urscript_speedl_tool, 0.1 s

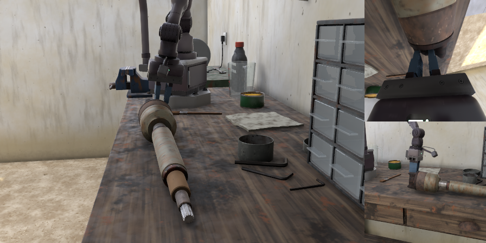R -63 188 1010, -17 98 6, -97 -16 -16, 16. Camera 1169, -1 25 97, 100 2 0

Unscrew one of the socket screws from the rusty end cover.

speedl(in_tool([0.000, 0.005, 0.000, 0.41, -0.01, -0.04]), a=5)
rq_move(210)
